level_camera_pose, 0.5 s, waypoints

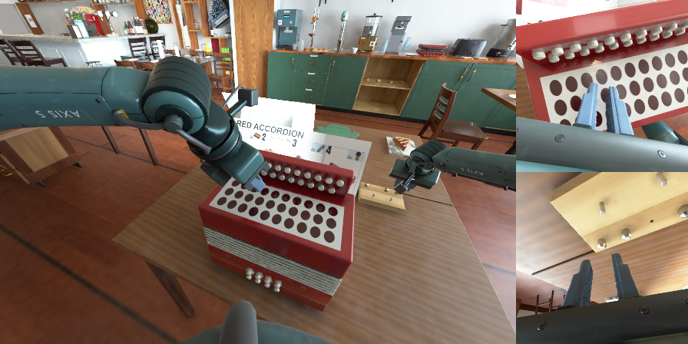R 509 455 502, 31 87 39, -80 1 61, 26. L -6 245 279, 37 87 34, 66 1 -75, 12. Base. Head -4 38. Camera 521, 0 62 79, 100 0 0
R627614376531587539420501561026 L499561320537587534566501425012 B500500500 E500500

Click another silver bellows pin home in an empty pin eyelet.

R627615377531587539421500561026
